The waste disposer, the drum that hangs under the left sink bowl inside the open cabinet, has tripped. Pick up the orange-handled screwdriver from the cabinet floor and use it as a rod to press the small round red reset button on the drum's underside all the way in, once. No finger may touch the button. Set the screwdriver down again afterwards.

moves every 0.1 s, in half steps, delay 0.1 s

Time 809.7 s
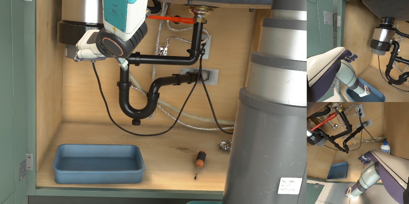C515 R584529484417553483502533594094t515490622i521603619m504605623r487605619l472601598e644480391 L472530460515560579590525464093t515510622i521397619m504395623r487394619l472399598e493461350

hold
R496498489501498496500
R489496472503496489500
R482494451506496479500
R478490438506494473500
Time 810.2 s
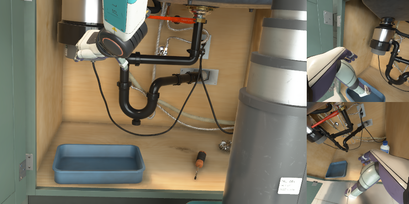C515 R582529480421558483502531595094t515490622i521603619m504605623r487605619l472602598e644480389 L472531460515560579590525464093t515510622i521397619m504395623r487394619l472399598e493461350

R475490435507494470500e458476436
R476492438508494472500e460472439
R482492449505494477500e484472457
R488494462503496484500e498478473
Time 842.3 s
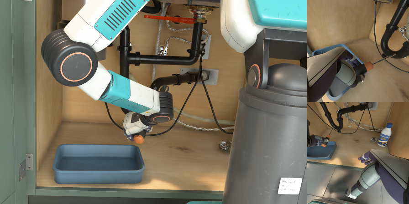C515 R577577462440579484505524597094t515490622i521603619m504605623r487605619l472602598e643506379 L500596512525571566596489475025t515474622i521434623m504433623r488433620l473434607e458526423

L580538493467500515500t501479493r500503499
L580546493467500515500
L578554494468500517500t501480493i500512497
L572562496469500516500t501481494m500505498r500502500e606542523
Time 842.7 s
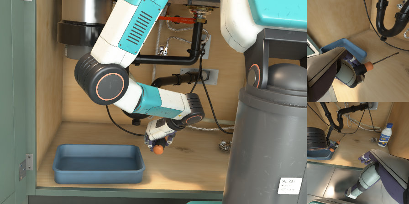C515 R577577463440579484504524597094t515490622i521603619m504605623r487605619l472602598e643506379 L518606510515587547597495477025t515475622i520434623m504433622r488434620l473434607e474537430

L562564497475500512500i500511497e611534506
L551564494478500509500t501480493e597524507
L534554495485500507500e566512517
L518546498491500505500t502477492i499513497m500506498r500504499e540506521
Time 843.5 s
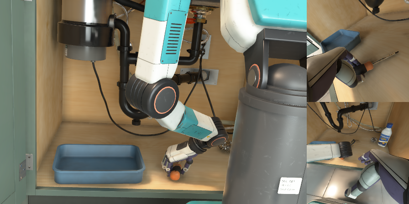C515 R577577462440579484504524597094t515490622i521603619m504605623r487605619l472602598e643506379 L531629508505596527598501478025t515474622i521434623m504433623r488434620l473434607e503546437

Lt501479493i500513497m500506498r500503499
L500500500t501480493i500511497m500505498
Lt501485496i500508498m500504499r500502500
Lt500495499i500503500m500501500r500501500
Lt500501500i499500500m501500500r500499500
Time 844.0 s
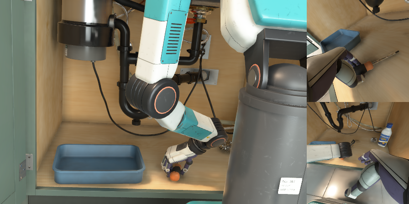C515 R577577462440579484505524597094t515490622i521603619m504605623r487605619l472602598e643506379 L531629508505596527598501478025t516475622i521434623m504433622r488434620l473434607e503546437

Li499500500m500499500l500499500
L500500500i500499500l500498500
Lt500500499i500498500m500499500r500498500l500498500
Lt500502500i500495500m500497500r500496500l500496500
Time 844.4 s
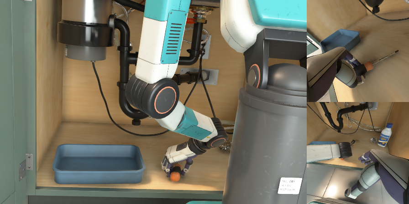C515 R577577463440579484505524597094t515490622i521603619m504605623r487605619l472602598e643506379 L531629508505596527598501478029t516477622i520433623m504432623r488433620l473433607e503546437

Lt500506500i500492500m500493500r500493500l501494500
Lt500509500i500490499m500490500r500486499l500489499
Lt500510500i501489499m500489500r501486499l500489499
Lt500510500i501489500m500488500r500484499l499488498
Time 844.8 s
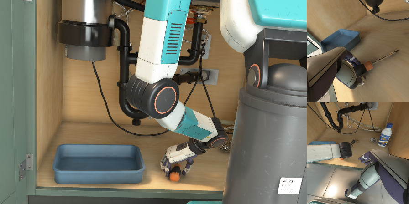C515 R577577463440579484505524597094t515490622i521603619m504605623r487605619l472602598e643506379 L531629508505596527598501478041t515482622i520425623m504426623r488426620l473426607e503546437

Lt499510500i500490500m500489500r500489500l499489497
L500498500t499511500i500490499m500489500r499490500l500490497
R500498500 Lt500511500i500490498m500489500r500493501l500491497
L500500500t500511500i500489498m500488500r500491501l500492497
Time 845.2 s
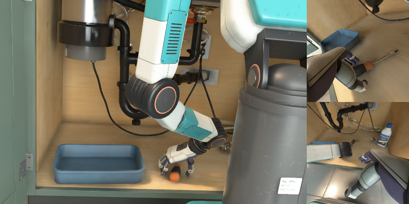C515 R577577462440579484505524597094t515490622i521603619m504605623r487605619l472602598e643506379 L532629508506596527597501478067t515494622i521412623m504412623r488410619l472412604e503546437

L500500500t500511500i500489497m500488500r500489500l500492496
Lt500509500i500491497m500490500r500491500l499492496
L498498501i500495498
Lr500497500
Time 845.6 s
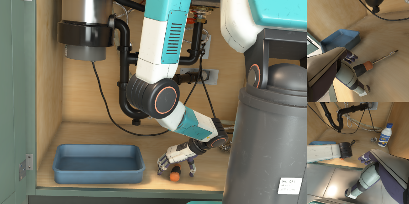C515 R577577463440579484504524597094t515490622i521603619m504605623r487605619l472602598e643506379 L531629508505596527598501478093t515507622i521399620m504397623r487397619l472402600e503546438

hold
hold
L502500499
hold
hold
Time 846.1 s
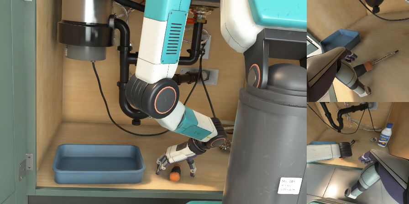C515 R577577463440579484505524597094t515490622i521603619m504605623r487605619l472602598e643506379 L531629508505596527598501478093t515510622i521397619m504395623r487394619l472399599e503546438

R500500500 L500496500
L499484496
L497468490
L498454486501500496500
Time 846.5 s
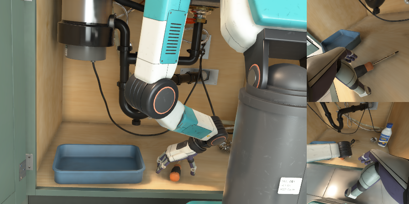C515 R577577462440579484504524597094t515490622i521603619m504605623r487605619l472602598e643506379 L531627508505596527598501478093t515510622i521397619m504395623r487394619l472399599e503546437

L496444482504502492500
L495440483510504484500e463492443
L493442483514504477500
L491446486517506474500
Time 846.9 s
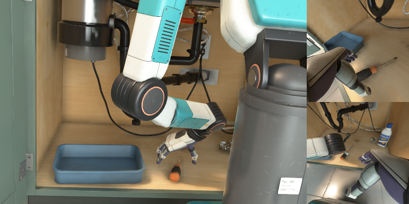C515 R577577463440579484505524597094t515490622i521603619m504605623r487605619l472602598e643506379 L530615504515594531597493476093t515510622i521397619m504395623r487394619l472399599e496545428

L491450486519506473500
L491454486519506473500
L491456486519506473500
L494460487517506474500
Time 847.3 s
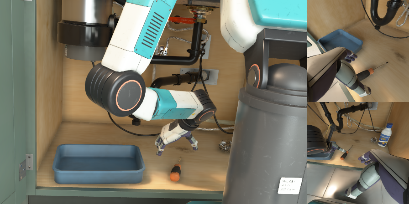C515 R577577463440579484505524597094t515490622i521603619m504605623r487605619l472602598e643506379 L529603502534584542593477470093t515510622i521397619m504395623r487394619l472399599e483540417

L494464489515504476500
L496472493511504482500
L498480494506504487500
L499490496505502494500
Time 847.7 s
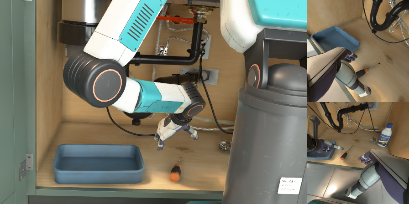C515 R577577463440579484505524597094t515490622i521603619m504605623r487605619l472602598e643506379 L529596500548573548587466464093t515510622i521397619m504395623r487394619l472399599e473534411

hold
hold
hold
hold
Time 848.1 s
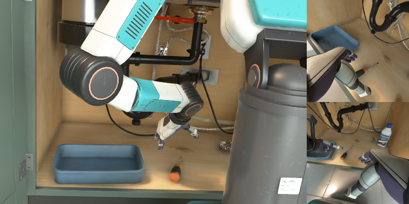C515 R577577462440579484505524597094t515490622i521603619m504605623r487605619l472602598e643506379 L529595500550572549586465463093t515510622i521397619m504395623r487394619l472399599e472533410

hold
L497500503
L495500506
hold
hold
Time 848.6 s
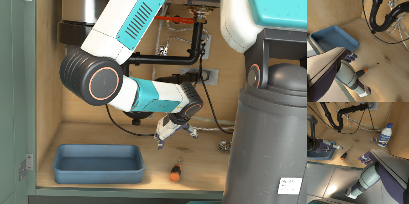C515 R577577463440579484505524597094t515490622i521603619m504605623r487605619l472602598e643506379 L528595500550572549586465463093t515510622i521397619m504395623r487394619l472399599e472533411

hold
L502500499
hold
hold
hold
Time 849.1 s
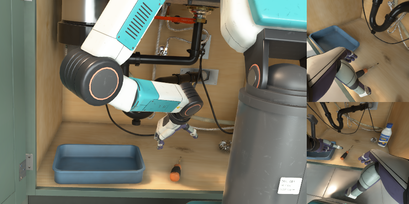C515 R577577463440579484505524597094t515490622i521603619m504605623r487605619l472602598e643506379 L529596500550572549586465463093t515510622i521397619m504395623r487394619l472399599e472533411

hold
hold
hold
hold
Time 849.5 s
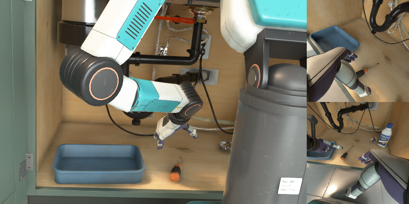C515 R577577462440579484504524597094t515490622i521603619m504605623r487605619l472602598e643506379 L528596500549572549586465463093t515510622i521397619m504395623r487394619l472399599e472533410

hold
hold
hold
hold
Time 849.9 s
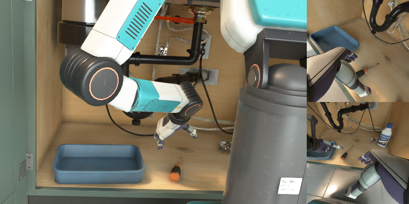C515 R577577463440579484504524597094t515490622i521603619m504605623r487605619l472602598e643506379 L528596500550572549586465463093t515510622i521397619m504395623r487394619l472399599e472533410

hold
hold
hold
hold
hold
hold
hold
hold
hold
hold
L500498500
hold
hold
hold
hold
hold
hold
hold
hold
hold
hold
hold
hold
hold
hold
hold
hold
hold
hold
hold
hold
hold
L500500500
hold
hold
hold
hold
hold
hold
hold
hold
hold
hold
hold
hold
hold
hold
L500498500
hold
hold
hold
hold
hold
hold
hold
L502500499
hold
hold
hold
hold
hold
hold
hold
hold
hold
hold
hold
hold
hold
L497498499
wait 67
done
